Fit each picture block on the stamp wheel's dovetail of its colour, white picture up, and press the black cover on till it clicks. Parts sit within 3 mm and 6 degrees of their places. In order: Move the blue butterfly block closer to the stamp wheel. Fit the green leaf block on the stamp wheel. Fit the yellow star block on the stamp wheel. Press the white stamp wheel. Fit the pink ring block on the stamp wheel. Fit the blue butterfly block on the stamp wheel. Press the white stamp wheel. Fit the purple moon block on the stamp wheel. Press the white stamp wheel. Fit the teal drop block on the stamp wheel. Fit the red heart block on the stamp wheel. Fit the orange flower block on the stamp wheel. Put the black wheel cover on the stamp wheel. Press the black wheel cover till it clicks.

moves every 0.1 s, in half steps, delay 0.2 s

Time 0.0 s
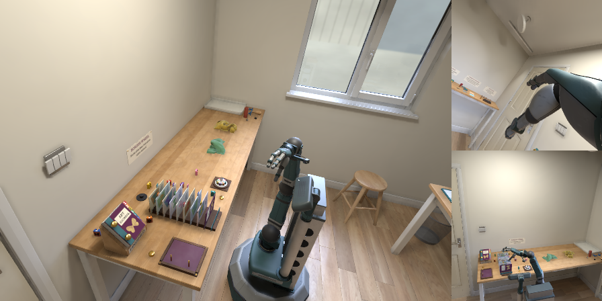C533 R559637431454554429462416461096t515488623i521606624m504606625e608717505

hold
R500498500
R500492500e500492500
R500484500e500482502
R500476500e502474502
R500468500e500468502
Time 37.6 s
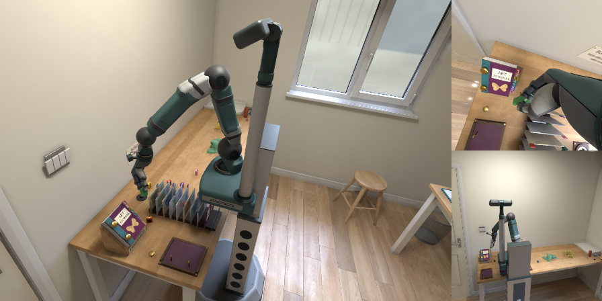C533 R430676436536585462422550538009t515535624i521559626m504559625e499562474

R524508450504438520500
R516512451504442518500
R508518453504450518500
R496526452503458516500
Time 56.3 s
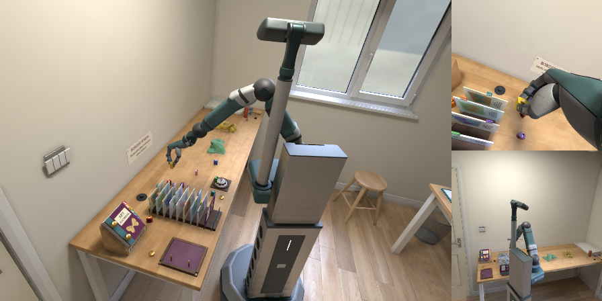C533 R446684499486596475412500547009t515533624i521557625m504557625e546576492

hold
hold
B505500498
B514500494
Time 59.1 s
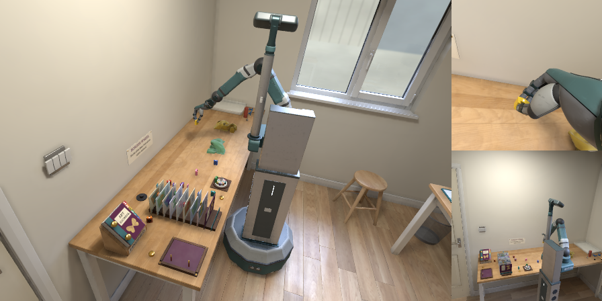C533 R463685630482596479424500565009t516533624i521557625m504557625e559576603

R500500498 B512500552
B514501559
R500500498 B516501565
B517501570
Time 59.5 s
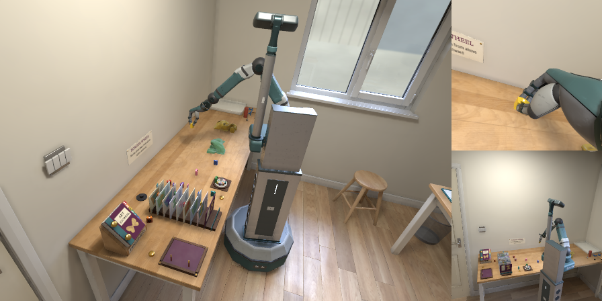C533 R456685611485596476414500551009t516533624i521557625m504557625e555576601

B518501574
B518501578
B519501581
B520501582
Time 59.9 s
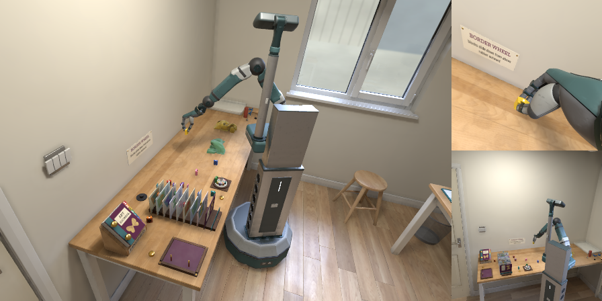C533 R451685588490596473406500534009t516533624i521557625m504557625e550576597

B520502583
B519502583
B519502579
B518501574
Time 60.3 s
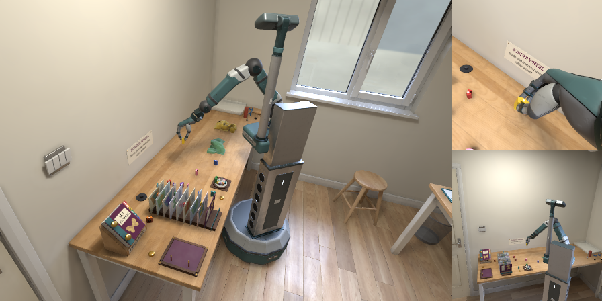C533 R452685558497596472400500509009t516533624i521557625m504557625e545576591

B517501570
B516501567
B515501561
B513501553
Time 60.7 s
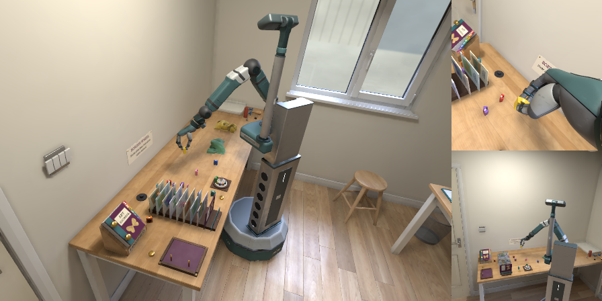C533 R458685533503596472401500488009t516533624i521557625m504557625e543576585

B511501545
B509501537
B507501528
R500500502 B505500519
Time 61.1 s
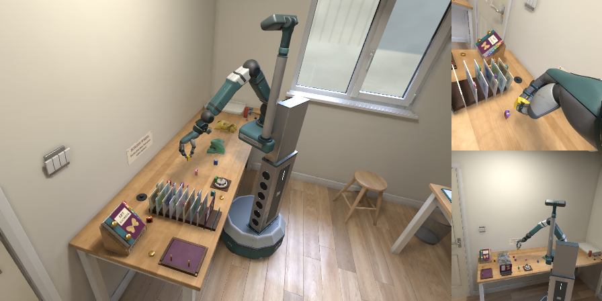C533 R466685516508596473404500473009t516533624i521557625m504557625e542576581

B503500510
R498498502
hold
hold
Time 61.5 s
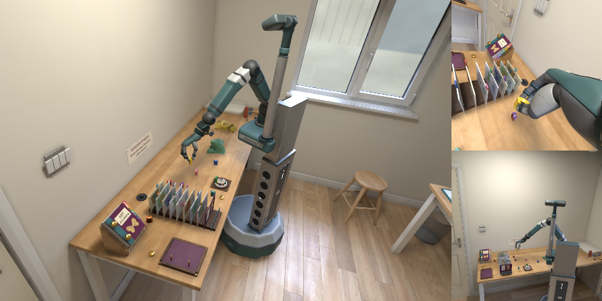C533 R467685514508596473405500470009t516533624i521557625m504557625e541576580

hold
R511512502500498500500
R526526505
R545538509500494500500
